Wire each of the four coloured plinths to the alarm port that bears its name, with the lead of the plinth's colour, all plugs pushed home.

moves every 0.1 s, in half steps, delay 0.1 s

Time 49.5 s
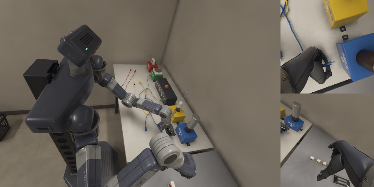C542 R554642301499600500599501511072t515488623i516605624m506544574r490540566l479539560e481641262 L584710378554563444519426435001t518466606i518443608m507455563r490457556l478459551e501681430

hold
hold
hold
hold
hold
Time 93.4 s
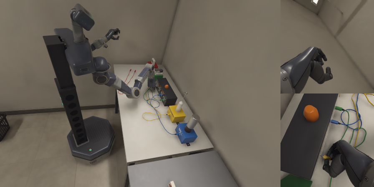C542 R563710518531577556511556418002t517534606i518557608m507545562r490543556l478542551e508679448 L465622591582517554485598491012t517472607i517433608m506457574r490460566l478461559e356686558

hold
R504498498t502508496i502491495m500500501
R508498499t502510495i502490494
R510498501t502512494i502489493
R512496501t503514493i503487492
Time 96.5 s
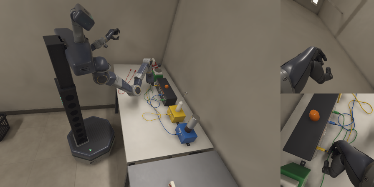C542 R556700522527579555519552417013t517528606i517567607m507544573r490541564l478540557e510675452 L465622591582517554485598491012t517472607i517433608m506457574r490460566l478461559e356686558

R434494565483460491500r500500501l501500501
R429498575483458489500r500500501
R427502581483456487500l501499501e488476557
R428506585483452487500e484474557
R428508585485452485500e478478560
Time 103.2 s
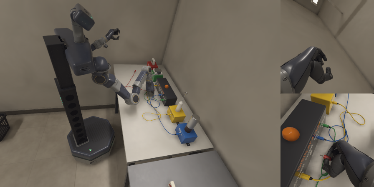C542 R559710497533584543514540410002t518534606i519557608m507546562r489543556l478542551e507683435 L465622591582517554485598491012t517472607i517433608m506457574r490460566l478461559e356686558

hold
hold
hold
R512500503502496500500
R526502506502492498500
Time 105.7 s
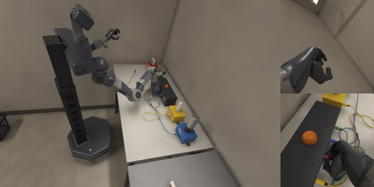C542 R571710500532584544517540410000t517536605i518557608m507546563r489543556l478542551e511677439 L465622591582517554485599491012t517472607i517433608m506457574r490460566l478461559e356686558

R519492509502498498500t504521486
R521494509
R523494508
R522494506
hold
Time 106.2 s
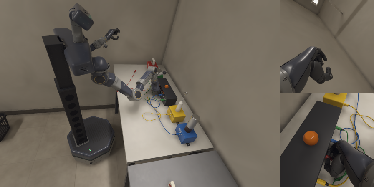C542 R571710500532584544517540410000t515537604i518558608m507546563r489543556l478542551e512676440 L465622591582517554486599491012t517472607i517433608m506457574r490460566l478461559e356686558

hold
R508496503t505516491i504482488
R498498498t502506498i502493497
R496498498t500499500i500501500
Rt499498500i499502500
R498496500t499497500i499503500
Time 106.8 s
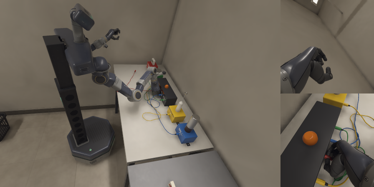C542 R571710500533583545518541410001t515536605i519559609m507546563r489543556l478542551e511678439 L466622591582517554485598491012t517472607i517433608m506457574r490460566l478461559e356686558

R496492498t500496500i500503500
R490486497t501493500i499506499m500499505r500498504l500498504
R484478495t502495501i499506499m500498507r500499503l500499503
R474464494t502497501i499503499m500498507r500498507l501498506
R465452492m499500506r500499504l501500503
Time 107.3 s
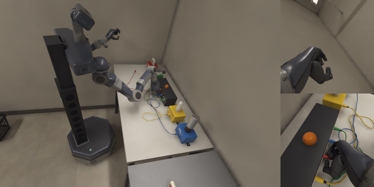C542 R570708500532583545519541411010t515530605i518565608m507545566r490542558l478541553e511677438 L466622591582517554485598491012t517472607i517433608m506457574r490460566l478461559e356686558

R459446491i500499500m499500504r500500504l500500503e508490495
R457444491r500500502l500500502e510486495
R464452494r500500502e516478493
R472464498t501500500m500500501e529458480
R484482497r500500502l501500501e525462478
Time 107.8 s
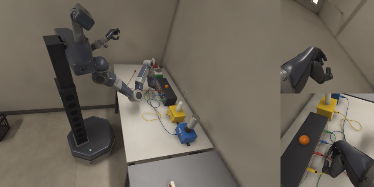C542 R559693498533583545519541411012t517528606i517567608m506543573r490541564l478540558e513675436 L465622591582517554485598491012t517472607i517433608m506457574r490460566l478461559e356686557

R494494496
Rr500499501
Rl500499501
B500500501
B500500506
B499501516
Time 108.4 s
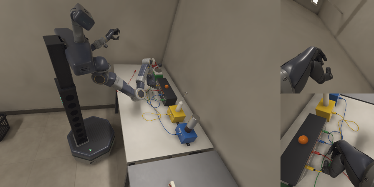C542 R557691498532584545518541410012t517528606i517567608m506543574r490540566l478539560e516670434 L465622591582517554485598491012t517472607i517433608m506457574r490460566l478461559e356686557

B498503528
B498504540
B497504550
B496504558
B496505564
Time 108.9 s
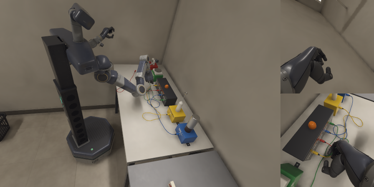C542 R550691517526584548529541413012t517528606i517567608m506543574r490540566l478539560e518670448 L448622598575517564487598489012t517472607i517433608m506457574r490460566l478461559e343686551

B496506570
B496506574
B496506576
B495506575
B495506573
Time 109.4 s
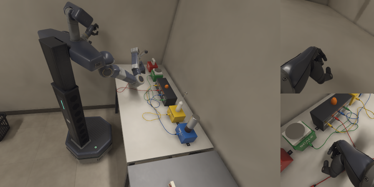C542 R527691555512584553552541425012t517528606i517567608m506543574r490540566l478539560e514670480 L407622606555517582490598486012t517472607i517433608m506457574r490460566l478461559e319686532

B496506569
B496505564
B497504557
B497504548
B498503538
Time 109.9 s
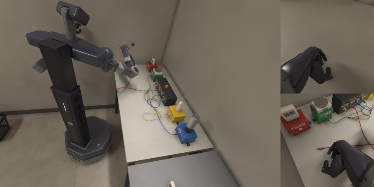C542 R496691584499584555569540440012t517528606i517567608m506543574r490540566l478539560e503670508 L367622602532517593494598484012t517472607i517433608m506457574r490460566l478461559e301686509

B498502527
B499501515
hold
hold
R516506493500498498500 B500500500
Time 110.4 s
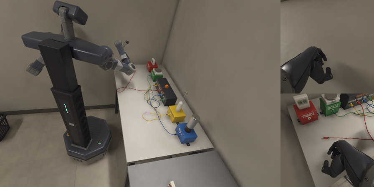C542 R484691592494584555574540447012t517528606i517567608m506543574r490540566l478539560e498670517 L353622598524517596496598483012t517472607i517433608m506457574r490460566l478461559e296686500

R529514486498494494500
R545524479491484487500
R558530474486474477500
R568536471486466469500e539498449
R572542471488462465500e540496439
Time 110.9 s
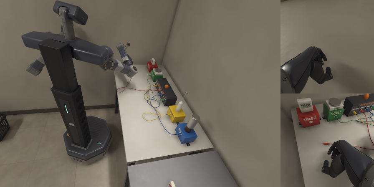C542 R494696588497587549584529454012t517528606i517567608m506543574r490540566l478539560e503671511 L354622598524517596496598483012t517472607i517433608m506457574r490460566l478461559e296686500

R568542473490464467500e534500438
R556540474492472472500e524504444
R543536479497484482500e515506457
R531528486499492492500
R516514493
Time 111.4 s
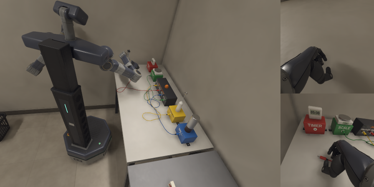C542 R510707582507591541598502478012t517528606i517567608m506543574r490540566l478539560e511672495 L354622598524517596496598483012t517472607i517433608m506457574r490460566l478461559e296686500

hold
R500498498
hold
hold
Re482526499
Re464550496
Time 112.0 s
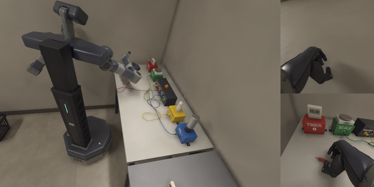C542 R514710581508591542598500480012t517528606i517567608m506543574r490540566l478539560e511672493 L354622598524517596496598483012t517472607i517433608m506457574r490460566l478461559e296686500

Re454556497
Re452554497
Re450550499
R500500498e448544502
Re448540504
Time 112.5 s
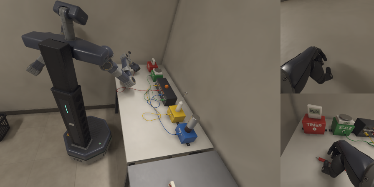C542 R513710581508591542598501480012t517528606i517567608m506543574r490540566l478539560e499686492 L354622598524517596496598483012t517472607i517433608m506457574r490460566l478461559e296686500

R500500496e460530505
Re480514503
hold
hold
R502502500
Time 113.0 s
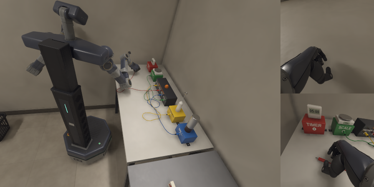C542 R513710581508591542598500480012t517528606i517567608m506543574r490540566l478539560e491693492 L354622598524517596496598483012t517472607i517433608m506457574r490460566l478461559e296686500

R503512508
R501524516
R501530516
R501528512
R500524506500502500500
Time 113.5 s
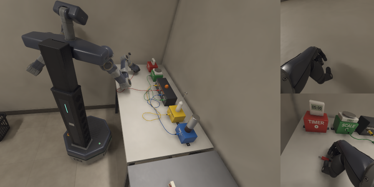C542 R514715584508590542598500480012t517528606i517567608m506543574r490540566l478539560e490693493 L354622599524517596496598483012t517472607i517433608m506457574r490460566l478461559e296686500

R500520500
R500510498
R500502498
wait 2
R500500500t500505500i501495500
hold
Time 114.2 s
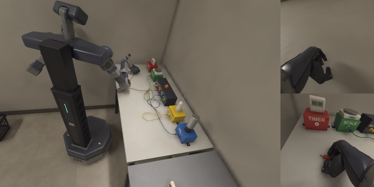C542 R514719585509591542598500479012t518528606i517566607m506543574r490540566l478539560e489693493 L354622598524517596496598483012t517472607i517433608m506457574r490460566l478461559e296686500

R500500502
Ri500495500
R502500500
R502500500t500501500i500495500
R502500502i501495500
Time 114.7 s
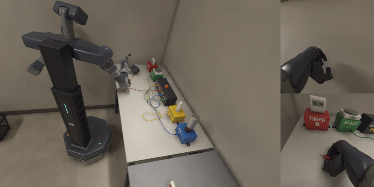C542 R514719585508591542598500479003t518533606i518560608m506543574r490540566l478539560e489693494 L354622598524517596496598483012t517472607i517433608m506457574r490460566l478461559e296686500

R500500502i500498499
Rt501506497i501494497m500500498r500501498l501501498
R500496498t501512494i502490494m500500497r500500497
R500484498t501508496i502493496m500500497l501501497
R500472496t501506498i501495498m500500497r500500497
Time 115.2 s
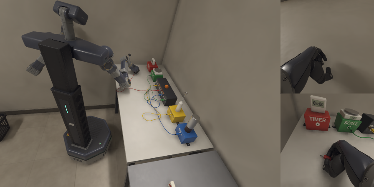C542 R514719586508591541598500479001t518534605i519557607m506543572r490540564l479540558e489693494 L354622599524517596496598483012t517472607i517433608m506457574r490460566l478461559e296686500

R502462496500508504500m500500497r500500497l501500498
R504456498501516510500m500500497r500500497l500500498e516476529
R506460504505526518500m500500497r500500497l500500498e515472539
R513466507508536524500
R515470511510542527500i501494497m500500497r500501497l500501498
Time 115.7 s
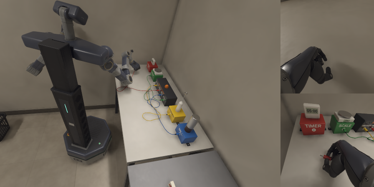C542 R515709586506590543593511464001t518534606i519557608m506543567r490540560l479540555e492689500 L354622598524517596496598483012t517472607i517433608m506457574r490460566l478461559e296686500

R519474517514546529500
R521482519516546529500m500500497r500501498l500501498
R523488520518546527500t501507497i501493496m500501498r500501498l500501498
R525492520522546523500t501509496i501491495
R525496520523544520500t501510495i501490494m500501499r500501499
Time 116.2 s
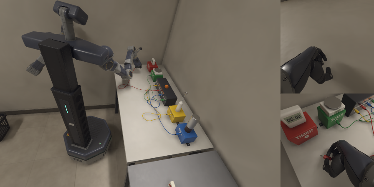C542 R521703592503584554563540433001t518535606i519557608m506544563r490541557l478541552e491681512 L354622599524517596496598483012t517472607i517433608m506457574r490460566l478461559e296686500

R527500520525544518500t501511494i502489493r500502499e499486516
R527504518527546516500t501507497i501493496e501490510
R527508514527544514500t501506497i501494497
R525512512527540512500t501505498
R527518510525534508500
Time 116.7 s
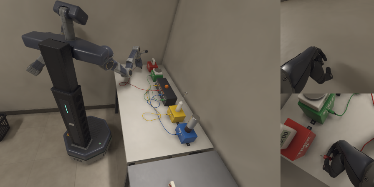C542 R529704598517570569524565428001t518535606i518557608m506545563r490543556l478542551e490679516 L354622598524517596496598483012t517472607i517433608m506457574r490460566l478461559e296686500

R529522508518528505500
R530524506510516501500
R526524504506506500500
R516514501
hold
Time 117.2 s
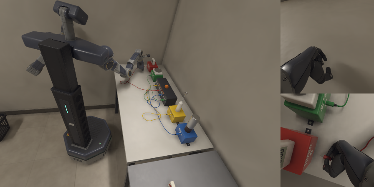C542 R537710601527562573509574434002t518534606i518557608m506545563r490543556l478542551e489680516 L354622599524517596496598483012t517472607i517433608m506457574r490460566l478461559e296686500

hold
R500498498
hold
R502498500
R512498503500500502500
R524498506
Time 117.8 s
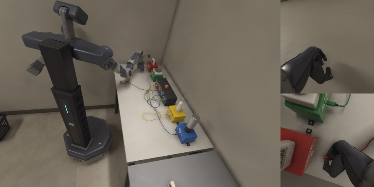C542 R538710601527562573509574434001t518534606i518557608m506545563r490543556l478542551e490680516 L354622598524517596496598483012t517472607i517433608m506457574r490460566l478461559e296686500

R528498506
R524498502
R516498501500502500500
R510498499
R508496499500500500500
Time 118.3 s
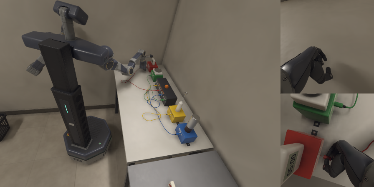C542 R544710603527563573508574433002t518534606i518557608m506545563r490543556l478542551e492675518 L354622599524517596496598483012t517472607i517433608m506457574r490460566l478461559e296686500

R506498500
R504500500
hold
R502498498
hold
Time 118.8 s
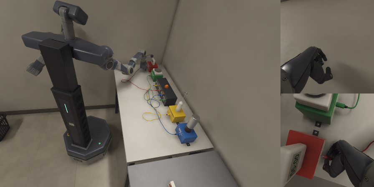C542 R545710604527563573508574433001t517534606i518557608m506545563r490543556l478542551e492674519 L354622598524517596496598483012t517472607i517433608m506457574r490460566l478461559e296686500

hold
Rt501506497
R502500498t502509496i502491495
R504500500t502515492i503486491m500500501r500500501
R508500499t502516492
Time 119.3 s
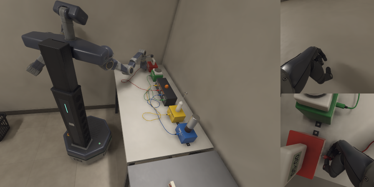C542 R545710603527563573508574433001t517535606i519557608m506545563r490543556l478542551e492674519 L354622598524517596496598483012t517472607i517433608m506457574r490460566l478461559e296686500

R510498499t503518490i503484489
R514496501t504520488i504482487r499500500
R516494503t505522486i505480485m500500499
R516494503t505523485i505479484r500500499
R518494503
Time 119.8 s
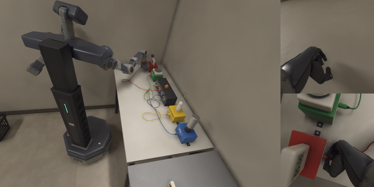C542 R547710604527563573507574433000t517536605i519557607m506545563r490543556l478542551e493672520 L354622598524517596496598483012t517472607i517433608m506457574r490460566l478461559e296686500

R522492504
R524490504
R526490506t504521486
R526492506
R522492504
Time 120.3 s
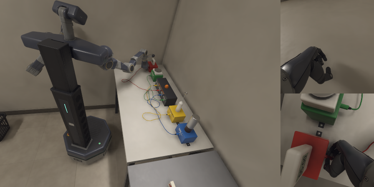C542 R549710605527564572507574433000t516537605i518558607m506545563r490543556l478542551e494669521 L353622598524517596496599483012t517472607i517433608m506457574r490460566l478461559e296686500

R524494504
R524496504
R524496504
hold
hold
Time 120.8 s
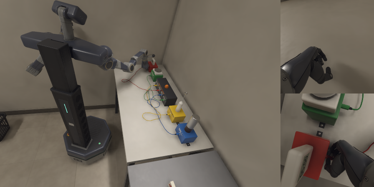C542 R549709605527563573507574433000t514537604i518558607m506545563r490543556l478542551e494668522 L353622598524517596496599483012t517472607i517433608m506457574r490460566l478461559e296686500

R510496501t505516491i504482489
R500498498t502506497i501493497
R500498498t500499500i500501500
R500496500t500498500i500502500
R500496498t500497501i500503500
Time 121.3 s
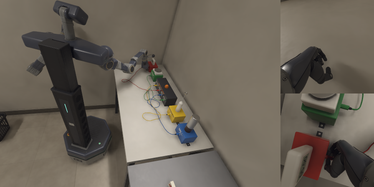C542 R549709604527563573507574433001t514536604i518560608m506545563r490543556l478542551e494670521 L354622599524517596496598483012t517472607i517433608m506457574r490460566l478461559e297686500

R498492498t500496501i500503500
R490482497t501494501i499506500m500499505r500498504l501498502
R480470495t502495501i499505499m500498507r500499503l501497503
R467458492t503496501i499504499m500499509r500498507l501498506
R455444491m500500506r500500504l500499504e498508496
